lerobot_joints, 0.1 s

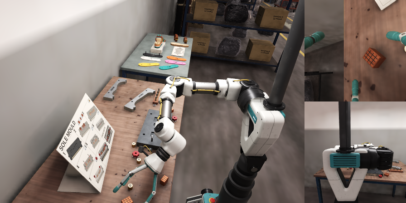R joints 94 4 -93 92 -136 58 65, 614 292 89, 61 48 -63, -50 -39 -78, 138, tips 0 -75 200, 65 38 200, -65 38 200. Torso joints 282. Base. Camera 527 826 900, 2 -84 -55, -100 -6 7
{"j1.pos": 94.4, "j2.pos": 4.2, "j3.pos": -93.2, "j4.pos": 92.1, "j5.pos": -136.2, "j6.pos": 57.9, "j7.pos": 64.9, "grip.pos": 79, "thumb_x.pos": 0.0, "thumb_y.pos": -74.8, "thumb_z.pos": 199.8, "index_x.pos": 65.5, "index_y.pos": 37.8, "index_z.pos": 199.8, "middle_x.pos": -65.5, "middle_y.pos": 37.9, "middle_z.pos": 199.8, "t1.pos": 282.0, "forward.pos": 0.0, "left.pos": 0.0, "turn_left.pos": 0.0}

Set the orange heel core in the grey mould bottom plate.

{"j1.pos": 93.4, "j2.pos": 4.0, "j3.pos": -93.9, "j4.pos": 91.9, "j5.pos": -137.6, "j6.pos": 57.4, "j7.pos": 65.7, "grip.pos": 68, "thumb_x.pos": 0.0, "thumb_y.pos": -63.8, "thumb_z.pos": 199.8, "index_x.pos": 56.5, "index_y.pos": 31.8, "index_z.pos": 199.8, "middle_x.pos": -56.5, "middle_y.pos": 31.8, "middle_z.pos": 199.8, "t1.pos": 281.9, "forward.pos": 0.0, "left.pos": 0.0, "turn_left.pos": 0.0}
